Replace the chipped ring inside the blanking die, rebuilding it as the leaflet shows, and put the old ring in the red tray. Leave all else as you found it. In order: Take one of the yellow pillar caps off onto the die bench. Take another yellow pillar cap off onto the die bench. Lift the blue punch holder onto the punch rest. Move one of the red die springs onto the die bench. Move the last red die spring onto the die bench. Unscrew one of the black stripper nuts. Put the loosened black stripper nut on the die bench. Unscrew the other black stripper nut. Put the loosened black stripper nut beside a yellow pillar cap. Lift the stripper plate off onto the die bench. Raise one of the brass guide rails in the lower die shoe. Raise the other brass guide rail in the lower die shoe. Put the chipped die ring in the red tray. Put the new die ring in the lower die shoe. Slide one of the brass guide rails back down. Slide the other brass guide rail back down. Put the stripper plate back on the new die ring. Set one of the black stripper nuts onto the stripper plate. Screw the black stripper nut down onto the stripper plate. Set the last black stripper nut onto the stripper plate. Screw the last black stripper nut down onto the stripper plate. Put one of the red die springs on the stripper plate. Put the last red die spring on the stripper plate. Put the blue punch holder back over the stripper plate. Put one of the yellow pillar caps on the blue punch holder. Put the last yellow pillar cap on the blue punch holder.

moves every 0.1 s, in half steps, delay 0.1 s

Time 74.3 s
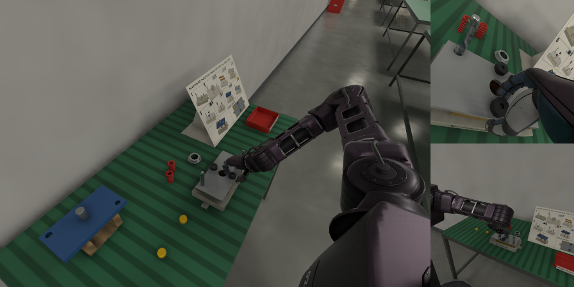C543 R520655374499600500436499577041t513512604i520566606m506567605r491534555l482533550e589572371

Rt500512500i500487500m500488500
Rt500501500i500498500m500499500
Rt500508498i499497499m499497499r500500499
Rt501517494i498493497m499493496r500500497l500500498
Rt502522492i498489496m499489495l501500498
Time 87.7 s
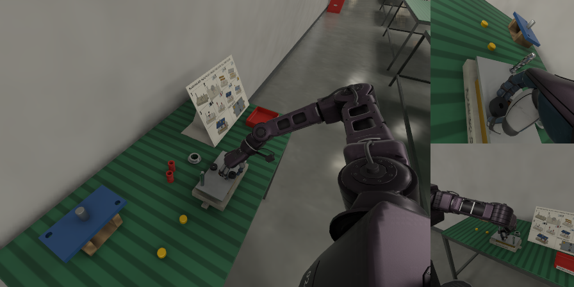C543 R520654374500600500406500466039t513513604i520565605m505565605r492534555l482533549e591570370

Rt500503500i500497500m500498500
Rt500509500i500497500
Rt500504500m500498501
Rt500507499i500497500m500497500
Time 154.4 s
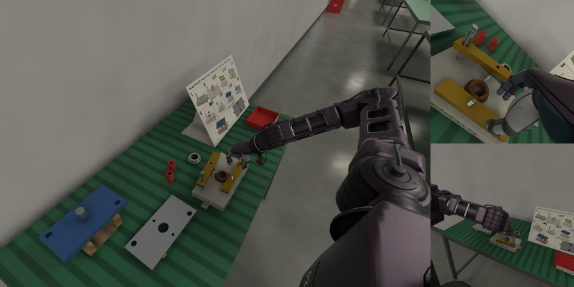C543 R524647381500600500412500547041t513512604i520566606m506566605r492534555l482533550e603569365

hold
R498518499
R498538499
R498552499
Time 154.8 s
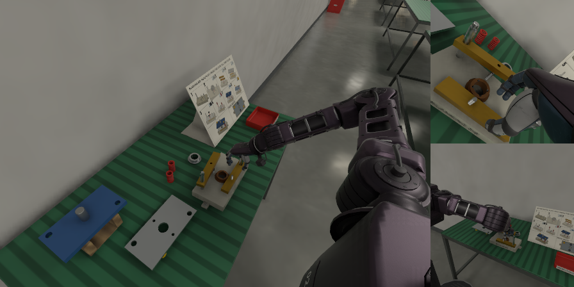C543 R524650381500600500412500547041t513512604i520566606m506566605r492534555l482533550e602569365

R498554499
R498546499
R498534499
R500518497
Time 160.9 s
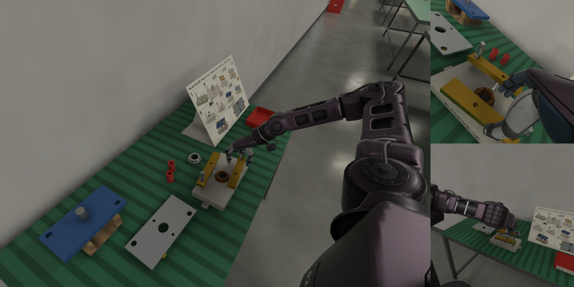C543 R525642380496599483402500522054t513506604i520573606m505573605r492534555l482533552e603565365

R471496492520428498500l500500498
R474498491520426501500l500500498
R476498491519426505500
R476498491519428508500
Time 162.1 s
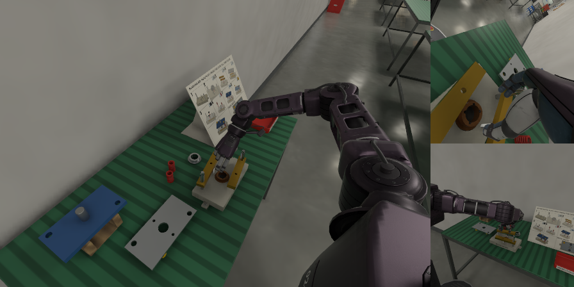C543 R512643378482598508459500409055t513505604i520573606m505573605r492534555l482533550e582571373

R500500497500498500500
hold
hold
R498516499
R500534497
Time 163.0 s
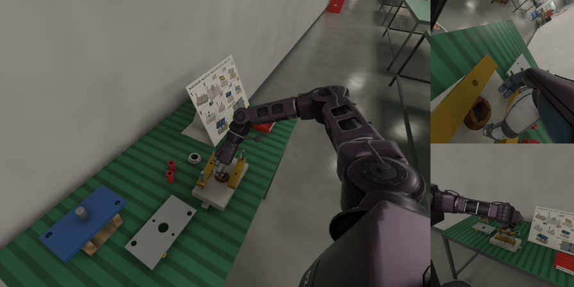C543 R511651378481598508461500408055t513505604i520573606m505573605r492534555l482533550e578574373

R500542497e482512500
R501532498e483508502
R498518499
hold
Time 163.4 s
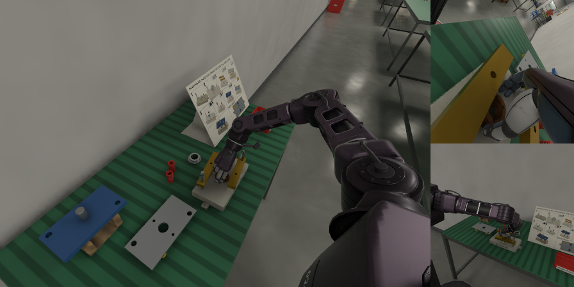C543 R512660378481598508461500408055t513505604i520573606m505573605r492534555l482533550e574577374

hold
Rt500507500i500495500m500494500
Rt500513500i500489500m500488500
Rt500512500i500489500m500488500
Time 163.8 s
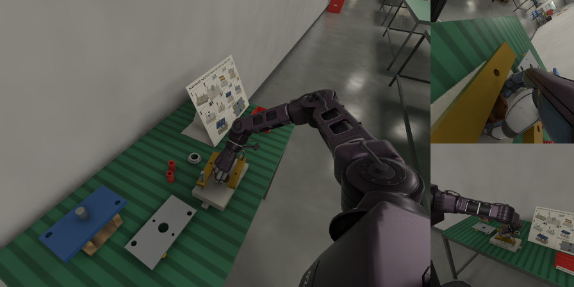C543 R512661378481598508461500408049t513509604i520572606m505570605r492534555l482533550e573578374

Rt500499500i500489500m500495500
Ri500494500m500501500
Rt500505499i500498499m500497499
R501500498t501518498i499496499m500493498r500500498l501500498
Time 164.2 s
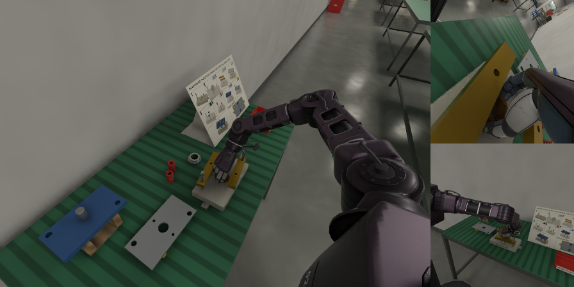C543 R512661378481598508461500408042t512509604i520563606m505564605r492534555l482533550e573578374

Rt502526495i499491498m500489497
Rt502519497i499493499m500492498r500500498
Rr500500498l501500498
Rm500491498r500500498
Rr500500498l500500498
hold
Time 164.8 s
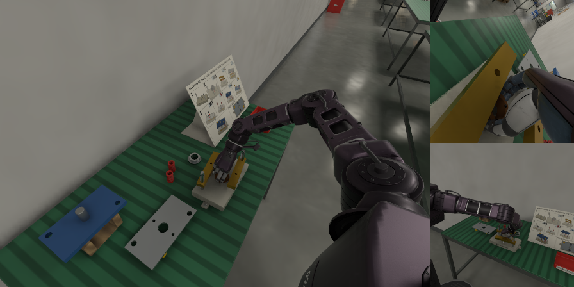C543 R512661378481598508461500408038t512512604i520564605m505563605r492534551l482533546e573578374

Rt502519497i499492499r500500498l500500498
R500494497i499491498m500490497r500500498
R500486497t502520496r500500498l500501498
R500470497r500501498
R498454499t502521496
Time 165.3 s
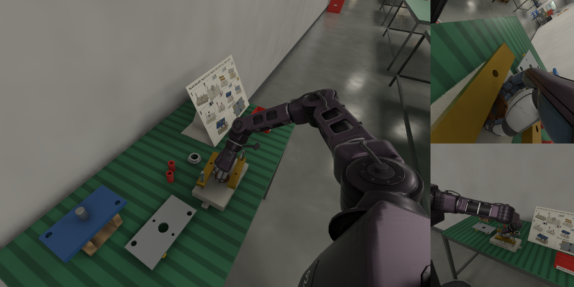C543 R512660378481598508461500408038t513512604i520564605m505563605r492534549l482533544e574577374

R498444499m500489497l500501499
R500440497t501523495i499489498r500501499
R501440498t501524495m500488496
R501440498l500501500
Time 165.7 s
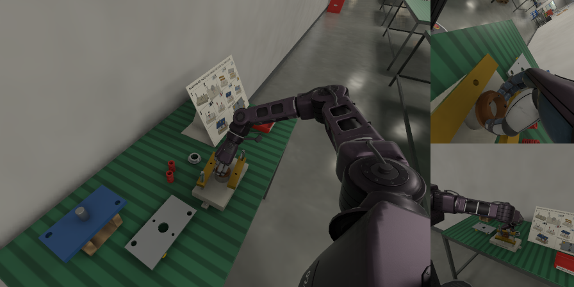C543 R512649378481598508461500408038t513512604i520564605m505563605r492535548l482534543e578574373

R500454497r499501499
R500476497
hold
hold
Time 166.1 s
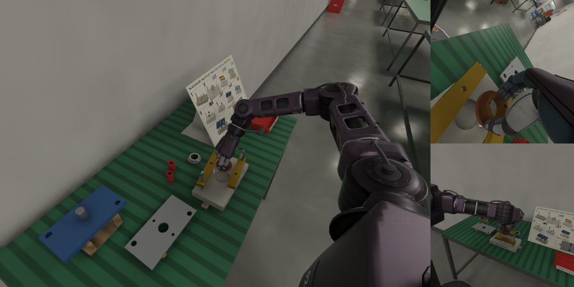C543 R512642378481598508461500408038t513512605i520564605m506563605r491536547l481535543e581571373

hold
R500476497
R500452497
R500440497
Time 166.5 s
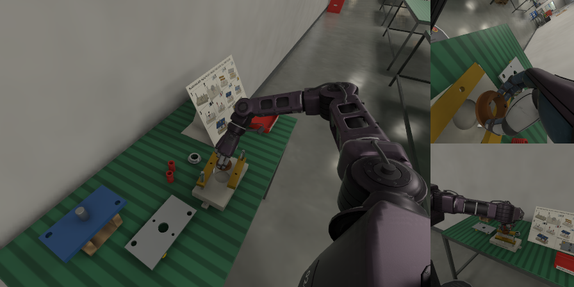C543 R512640378481598508461500408038t513512605i520564605m506563605r491536547l481535543e582571373

R500444497
R500464497
hold
hold
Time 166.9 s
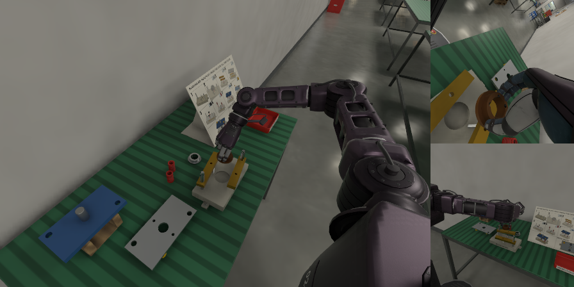C543 R512631378481598508461500408038t513512605i520564605m506563605r491536547l481535543e584569372

R500498497
hold
B500498500
B499493500
B498486500
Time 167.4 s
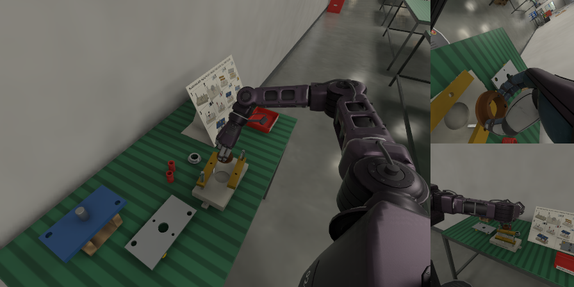C543 R512631378481598508461500408038t513512605i520564605m506563605r491536547l481535543e585569372

B497479500
B496471499
B495464499
B494459499
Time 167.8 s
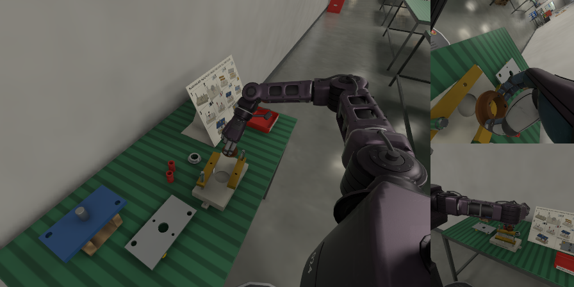C543 R518631387481598508460500408038t513512605i520564605m506563605r491536547l481535543e589569380

B493454500
B493450500
B493446499
B492443499
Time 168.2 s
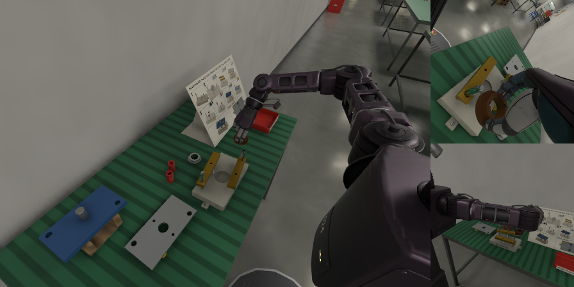C543 R529631404481598508460500408038t513512605i520564605m506563605r491536547l481535543e600569396

B492441499
B492441499
B492442499
B492444499
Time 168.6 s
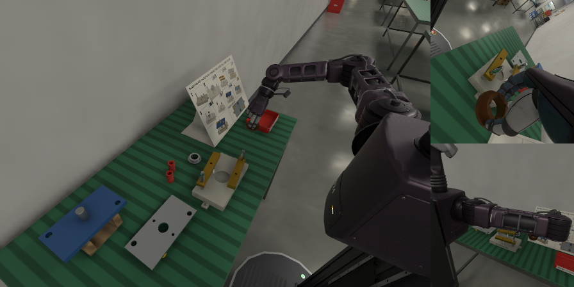C543 R543631426481598508460500408038t513512605i520564605m506563605r491536547l481535543e614569417

B492446499
B493449499
B494453500
B494458500
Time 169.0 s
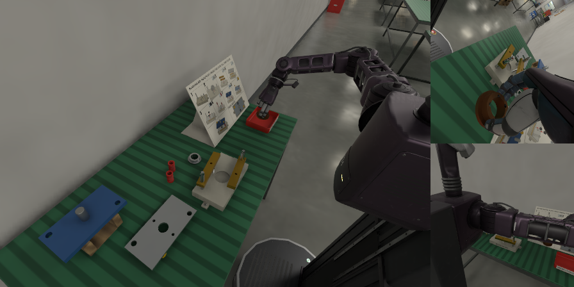C543 R556631446481598508460500408038t513512605i520564605m506563605r491536547l481535543e628569437

B495464499
Rt500524494i499489498m499488496 B496471499
B497477500
B498485500
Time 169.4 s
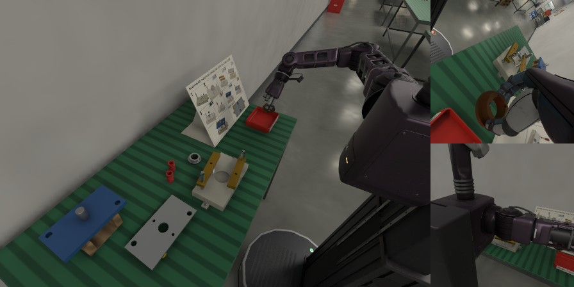C543 R565631458481598508460500408038t513512604i520564605m505563605r491536547l481535543e637569450

B499492500
hold
hold
hold
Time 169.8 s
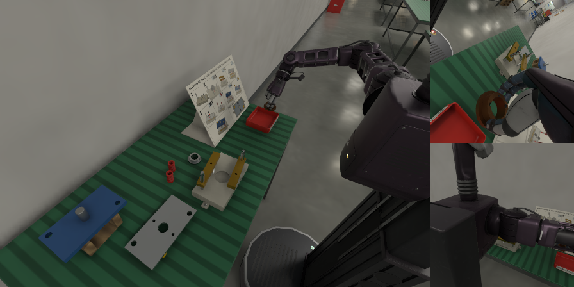C543 R566631460481598508460500408038t512513604i520564605m505563605r491536547l481535543e639569454

hold
R502500501500504500500
R501506506500518500500
R498514512500538500500
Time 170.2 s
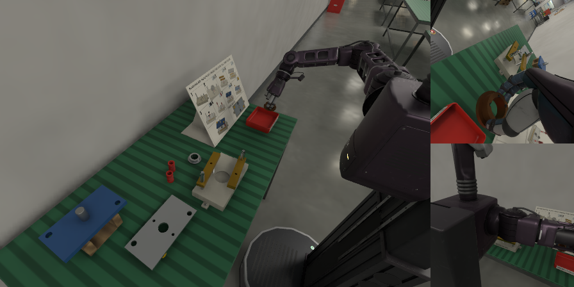C543 R566631461481598508458500409038t512513604i520564605m505563605r491536547l481535543e639569454

R499522517500556500500
R500528523500568500500
R500530526502574501500
R499530527502576501500
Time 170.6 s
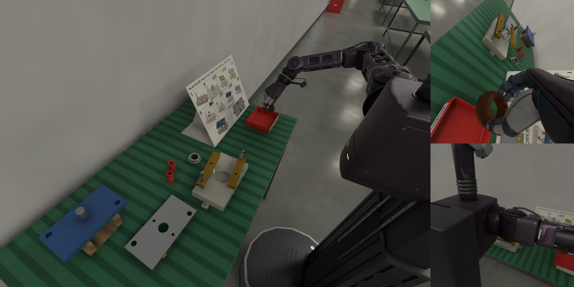C543 R566636465486598515427500432038t512513604i520564605m505563605r491536547l481535543e643569453

R499530527503576500500
R499530527501576498500
R497528526502572501500
R496526525500568503500
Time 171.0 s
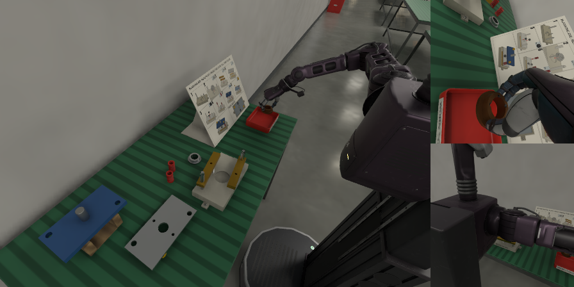C543 R567643471496598520403501477038t512513604i520564605m505563605r491536547l481535543e646569452

R497526523502566501500
R497526523502568501500
R495528522502562501500
R495534519502550501500
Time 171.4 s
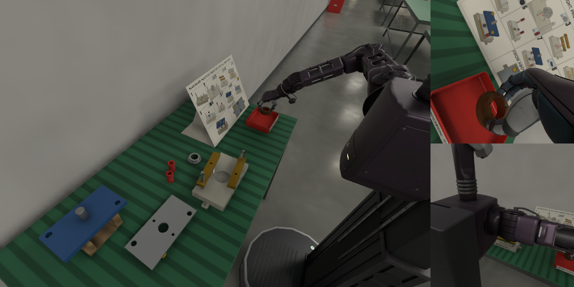C543 R566648476505598519402501521038t512513604i520564605m505563605r491536547l481535543e644570452

R496532512502532501500
hold
hold
hold
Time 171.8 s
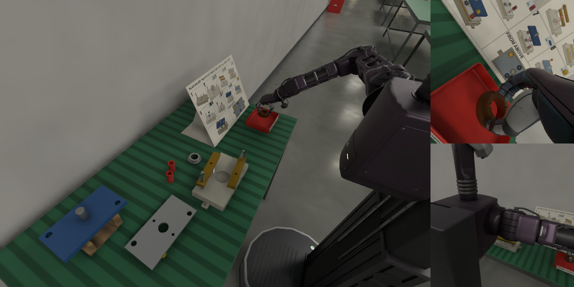C543 R566654478508598519408500539038t512513604i520564605m505563605r491536547l481535543e639573454

R501516498
R501536498501500498500
R500550497
R498548496
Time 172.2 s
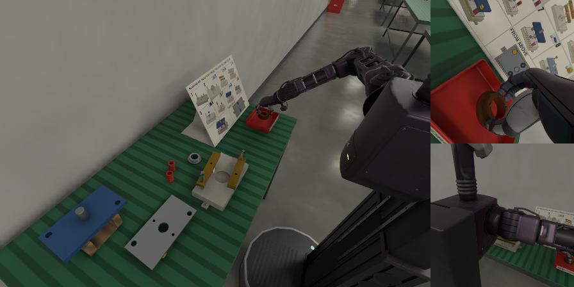C543 R566658478508598519408500539038t512513604i520564605m505563605r491536547l481535543e638574454

R500538497
R501526498t502523495e482508503
R500512497
hold
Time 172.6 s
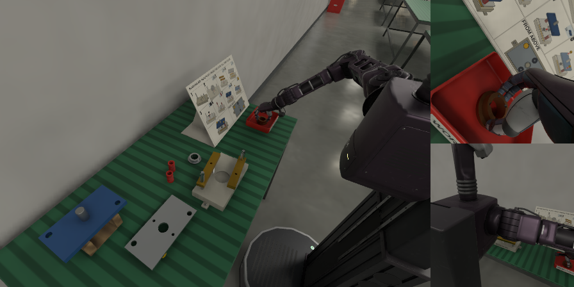C543 R566665478508598519408500539038t512512604i520564605m505563605r491536547l481535543e634578455

hold
R500500497t502518497i499492499m500491497
Rt500506499i500497499m500497499
Rt500499500i500501500m500501500
Rt500497500i500503500m500503500
Rt500495500i500505500m500505500
Rt500493500i500509500m500510500r500499504l501498502
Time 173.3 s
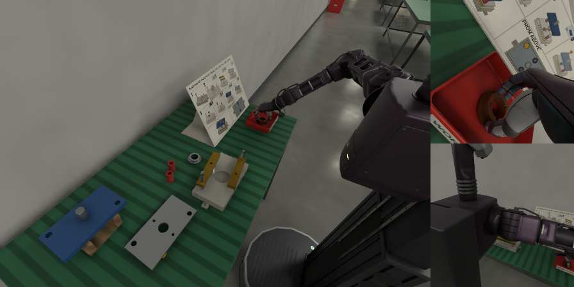C543 R566666478508598519408500539043t512510604i520566605m505566605r491536547l481535543e633577455

Rt500495500i500506500m500507500r500499503l500499502
Rt500498500m501504500r500499506l500499503
Rr500500503
Rr500500503
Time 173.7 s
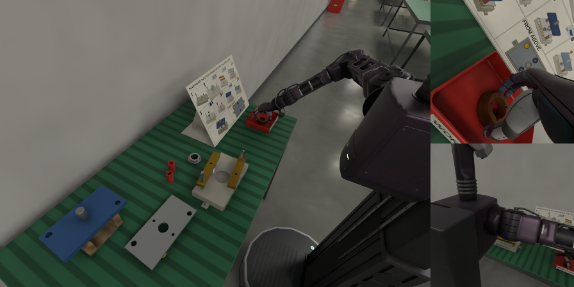C543 R566666478508598519408500539056t512505604i520573605m505573605r491535552l481534546e633577455

Rl501498503
Rt501501500r500500502l501499503
Rl501499502
Rt500501500l500500501
R500486500r500499501l500500501
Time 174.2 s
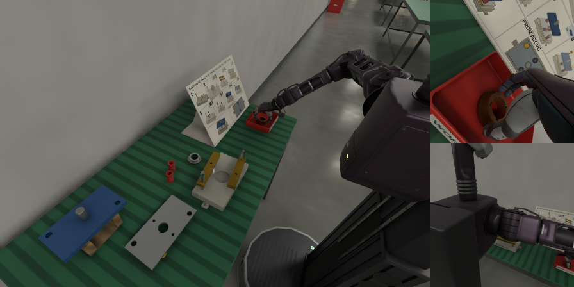C543 R566666478508598519408500539055t513505604i520573605m506573605r491535555l482532549e633577455

R500464500
R492446491500498500500
R476442476500494500500
R454450458500488500500
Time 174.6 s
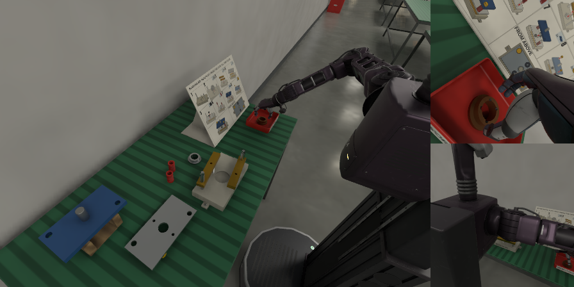C543 R565658477508598519408500538055t512506604i520573605m506573605r491534556l482532550e636575454

R434466442500482500500
R421480429500480500500
R415488424500478500500
R413490423500478500500
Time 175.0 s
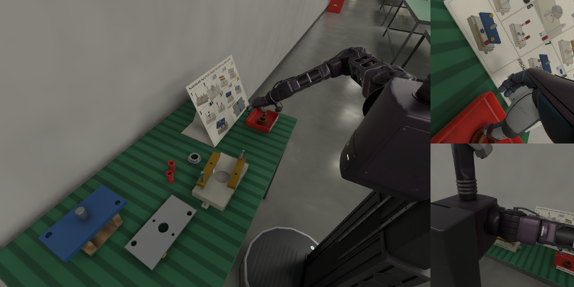C543 R552652466506598520404500527055t512506604i520573605m506573605r491534556l482532550e632575455

R413492423500476500500
R413492423500476500500e422512502
R415492424500476500500e417508498
R415492424500478500500
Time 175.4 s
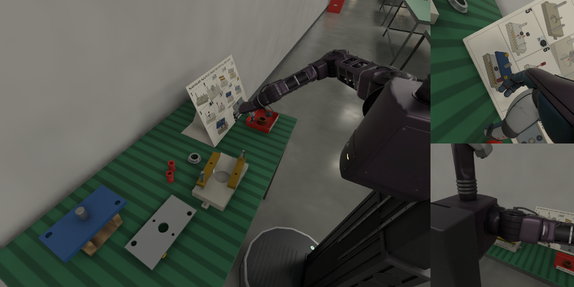C543 R535651452503598521401500512055t512506604i520573605m506573605r491534556l482532550e618578456

R415492424500478500500
R415492424499478502500
R415492424499476502500
R415494424500476500500
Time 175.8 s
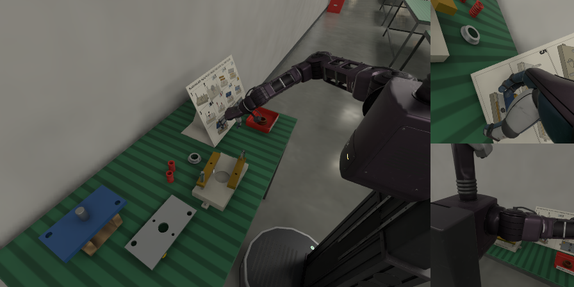C543 R518650437500598521400500496055t512506604i520573605m506573605r491534556l482532550e601580454

R415498424500476500500e411504467
R416506423502478501500e413504461
R417514424500478503500e414508454
R417518424500478500500
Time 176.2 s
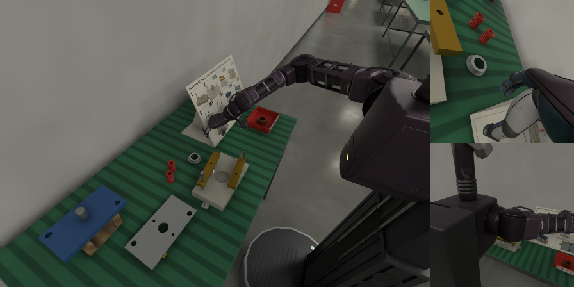C543 R501650422496598520402500481055t512506604i520573605m506573605r491534556l482532550e583582448

R416518426500478500500
R422516431500480500500
R436516442500482503500
R458510459500488503500
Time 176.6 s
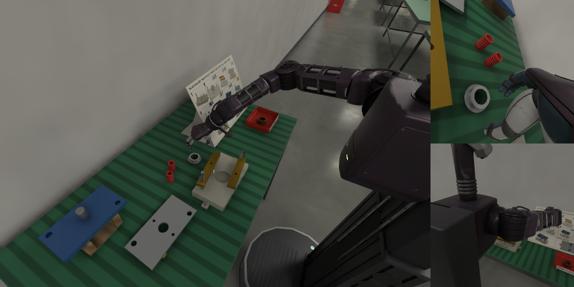C543 R485654409494598519406501467055t512506604i520573605m506573605r491534556l482532550e567584436

R481504479
hold
hold
hold
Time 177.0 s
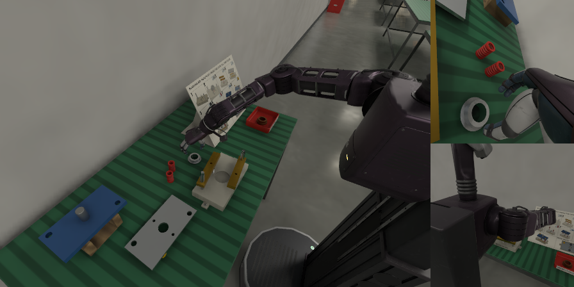C543 R481655405492598519407500463055t512506604i520573605m506573605r491534556l482532550e562585431

R503526500
R507550501
R506560499
R503550500
